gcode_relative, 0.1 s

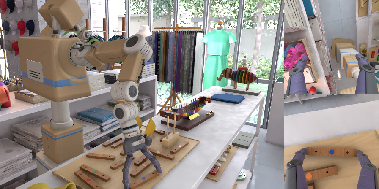R -86 -742 21, -3 -41 -91, -100 8 0, 126, tips 0 -75 145, 0 74 145. L 332 239 255, 0 0 -100, 0 -100 0, 126, tips 0 75 146, 0 -74 147. Base. Camera -599 -1217 498, 70 67 -25, 69 -72 1

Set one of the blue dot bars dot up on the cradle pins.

T1 G91 G1 X0.0 Y0.3 Z2.6 A0.0 B0.0 C0.0 S113.8
T1 M100 (thumb) 0.0 4.8 0.7
T1 M100 (index) 0.0 -6.9 0.7
T2 G91 G1 X-0.4 Y0.2 Z0.0
